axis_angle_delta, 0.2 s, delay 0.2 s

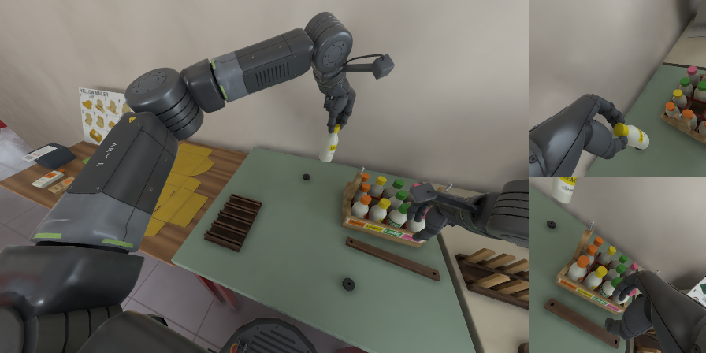R 426 -217 140, 1 0 -100, 100 -8 1, 40, tips 15 19 125, 23 74 125, 6 74 125, -10 40 65, -22 39 59. L 594 10 270, -1 0 -100, -91 41 1, 18, tips 15 -30 124, 24 -63 125, 7 -63 125, -10 -42 56, -22 -41 51. Base. Camera 100 29 514, 67 27 -69, 35 -94 -2

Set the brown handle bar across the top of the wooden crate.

right position: -2.1 0.4 -8.9; rotation: -0.39 0.55 -0.74 0.8; gripper: 4.0; thumb: 0.0 0.0 0.0; index: 0.0 0.0 0.0; middle: 0.0 0.0 0.0; ring: 0.0 0.0 0.1; little: 0.0 0.1 0.0
left position: 0.1 -9.2 2.0; rotation: 0.00 0.00 -1.00 17.3; gripper: 0.3; thumb: 0.0 -1.1 -0.3; index: -0.1 0.5 -0.1; middle: -0.1 0.4 -0.2; ring: 0.0 -0.2 -0.1; little: 0.1 0.1 0.1
base: 0.0 0.0 0.0
